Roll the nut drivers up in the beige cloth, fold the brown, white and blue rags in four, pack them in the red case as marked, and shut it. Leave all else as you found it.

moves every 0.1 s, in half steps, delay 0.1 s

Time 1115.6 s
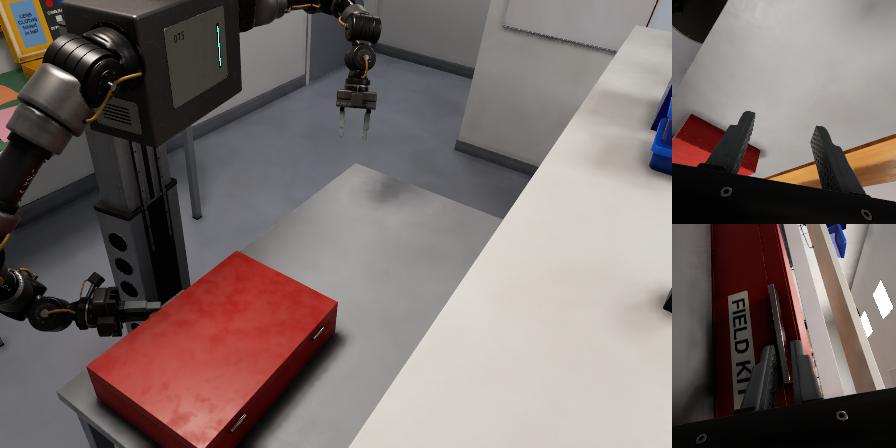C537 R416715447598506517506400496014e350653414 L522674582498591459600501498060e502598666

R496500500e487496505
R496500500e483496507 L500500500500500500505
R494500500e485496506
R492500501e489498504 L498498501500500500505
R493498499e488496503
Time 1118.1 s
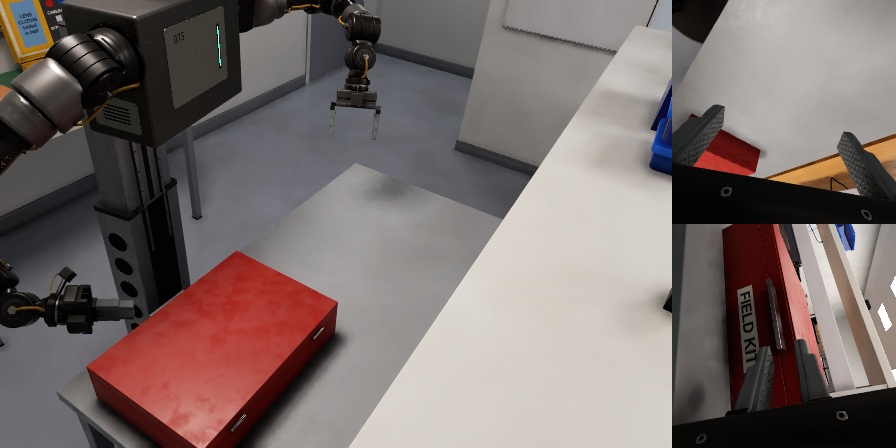C537 R404712443597513518515402491022e335641415 L522673582498591459600501498110e502598666

R470450473514498520504
R471448471514498520500
R473448470512498519516
R477448468511498517500
R479446463510498513518
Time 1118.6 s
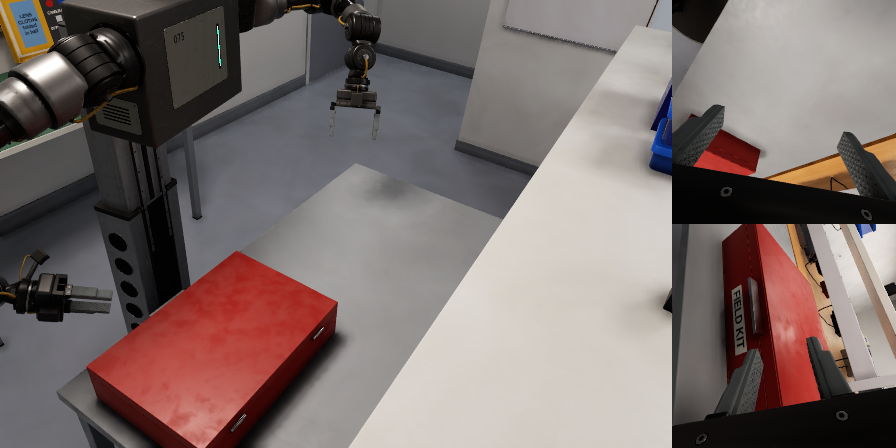C537 R395698436593529523534409479046e338621400 L522673582498591459600501498110e502598666

R480440461509500512500
R480434456509500512518
R484434455509500512500
R487436456509500512518
R489444461507500512500
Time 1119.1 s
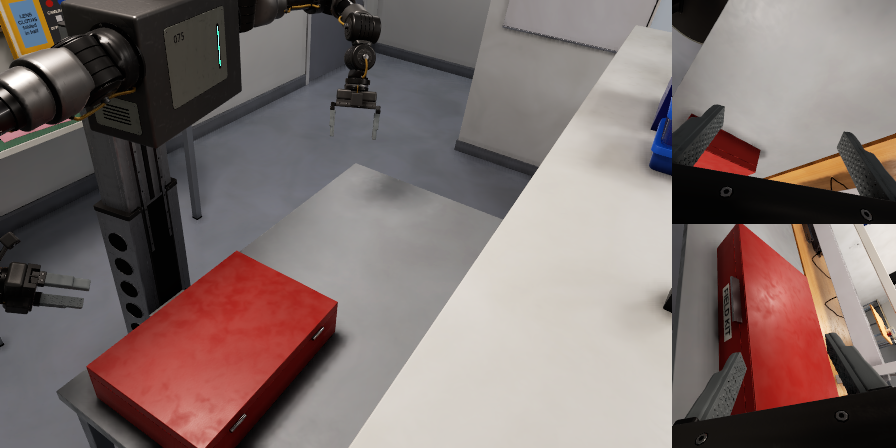C537 R391683425589538526545415472084e349602390 L522673582498591459600501498110e502598666

R491452467506500510500
R491462471506500509516e520450492 Le501500502
R492468475508500510500e512448497
R493474481506502510500e510452498
R494486491
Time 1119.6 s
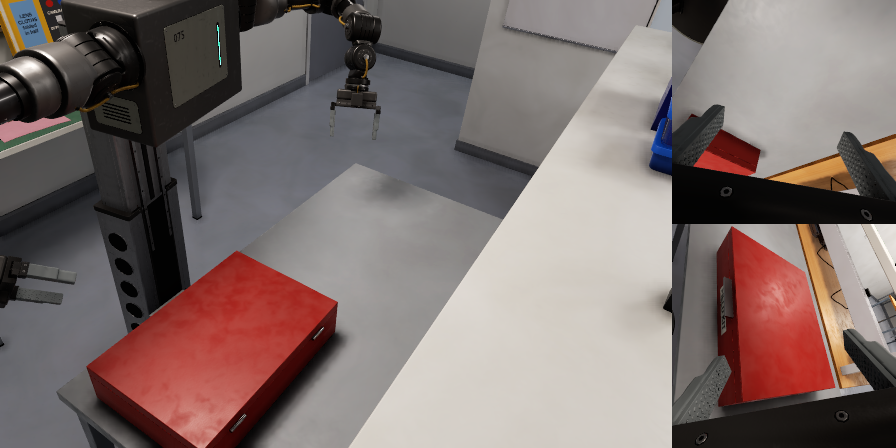C537 R388672417584545529553422467110e359589385 L522673582498591460600501498110e502598666

hold
hold
hold
hold
R500500500
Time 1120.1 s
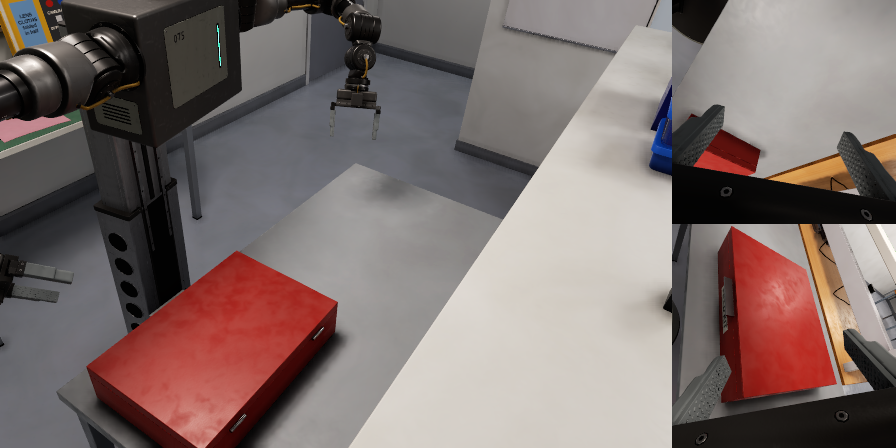C537 R388671416584547528554423466110e360586385 L522673582498591459600501498110e502598666

hold
hold
hold
hold
hold
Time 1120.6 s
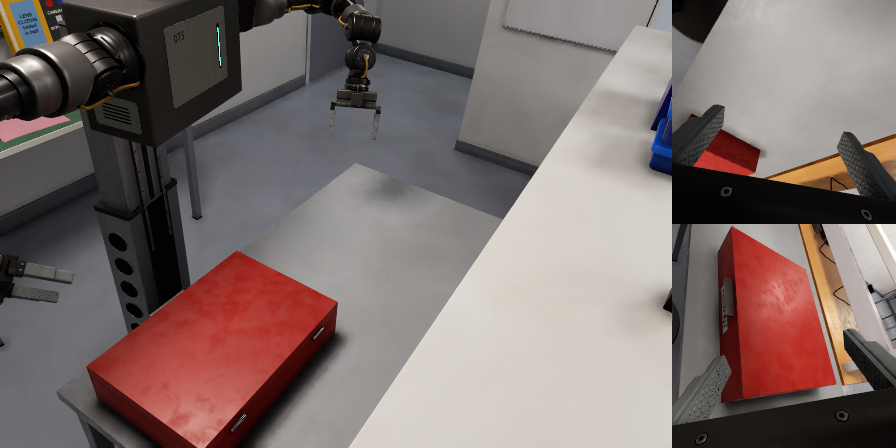C537 R388671416584547528554423466110e360586385 L522673582498591459600501498110e502598666

hold
hold
hold
hold
hold
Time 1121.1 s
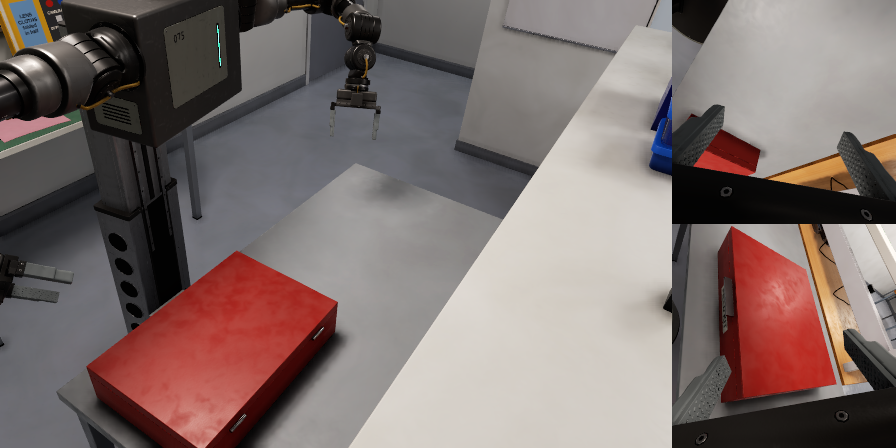C537 R388671416584547528554423466110e360586385 L522673582498591459600501498110e502598666

done
